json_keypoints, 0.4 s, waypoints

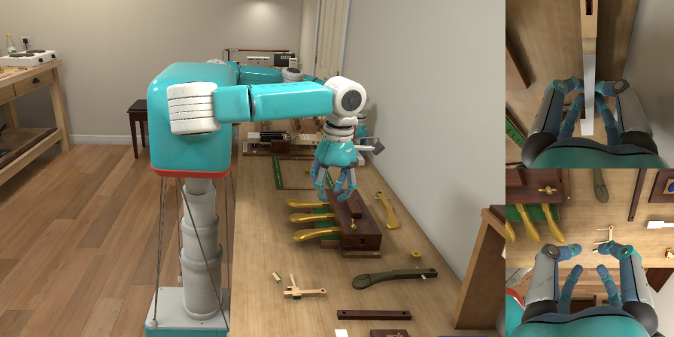R 363 -525 1069, -1 0 -100, -70 -71 0, 36, tips 0 -25 123, 25 0 123, 0 24 123, -24 0 123. L 628 205 873, 9 0 -100, 70 71 6, 16, tips 0 14 122, 16 0 122, 0 -16 123, -14 0 122. Base. Camera 181 -1276 1460, 1 91 -41, 100 0 2
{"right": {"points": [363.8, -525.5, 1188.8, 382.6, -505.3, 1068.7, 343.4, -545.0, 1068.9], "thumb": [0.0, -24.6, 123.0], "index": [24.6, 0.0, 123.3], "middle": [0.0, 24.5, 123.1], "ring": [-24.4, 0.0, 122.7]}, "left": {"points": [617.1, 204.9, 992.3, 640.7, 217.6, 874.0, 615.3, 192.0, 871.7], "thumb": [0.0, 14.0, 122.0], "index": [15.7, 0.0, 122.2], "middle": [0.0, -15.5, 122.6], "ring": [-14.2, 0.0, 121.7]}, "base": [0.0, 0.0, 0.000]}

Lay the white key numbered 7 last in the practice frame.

{"right": {"points": [363.6, -525.1, 1188.5, 382.0, -505.3, 1068.4, 343.2, -544.4, 1068.6], "thumb": [0.0, -23.9, 122.6], "index": [24.7, 0.0, 122.4], "middle": [0.0, 24.6, 123.0], "ring": [-24.5, 0.0, 122.7]}, "left": {"points": [617.1, 203.1, 987.1, 636.0, 211.0, 868.4, 620.6, 195.3, 866.9], "thumb": [0.0, 2.0, 115.0], "index": [-5.3, -1.0, 110.2], "middle": [1.0, 6.9, 109.5], "ring": [4.3, -1.0, 111.2]}}
